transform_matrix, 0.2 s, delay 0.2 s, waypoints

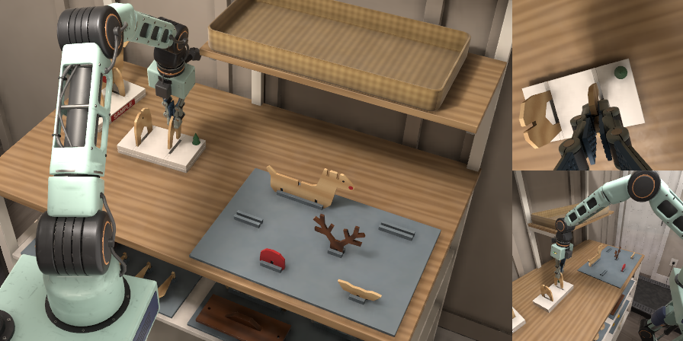R 662 61 940, 19 9 -98, -16 -98 -12, 5. Base. Camera -719 -496 2085, 72 18 -67, 25 -97 0
matrix: 0.969 -0.162 0.187 0.662 -0.181 -0.979 0.090 0.061 0.169 -0.121 -0.978 0.940; gripper: 0.005
base: 0.000 0.000 0.000

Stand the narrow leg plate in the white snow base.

matrix: 0.969 -0.165 0.186 0.662 -0.185 -0.979 0.091 0.060 0.167 -0.123 -0.978 0.929; gripper: 0.000
base: -0.001 0.000 0.000
